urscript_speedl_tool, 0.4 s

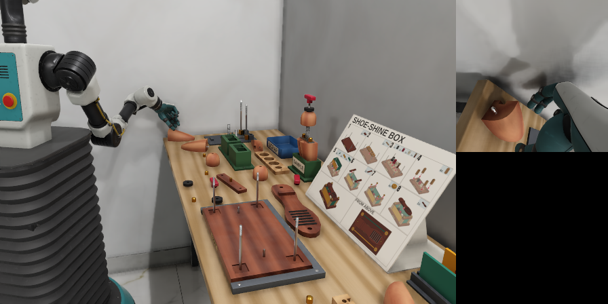R -261 464 1725, 57 82 -6, 10 0 100, 56, tips 15 11 124, 24 83 125, 6 82 125, -10 40 66, -21 39 60. Base. Camera 536, 0 33 94, 100 1 0

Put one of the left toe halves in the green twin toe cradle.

speedl(in_tool([0.050, -0.001, 0.072, 0.01, 0.02, -0.01]), a=5)
rq_move(105)
set_thumb([0.000, 0.000, 0.000])
set_index([0.000, 0.000, 0.000])
set_middle([0.000, 0.000, 0.000])
set_ring([0.000, 0.000, 0.000])
set_little([0.000, 0.000, 0.000])
set_base([0.000, 0.000, 0.000])
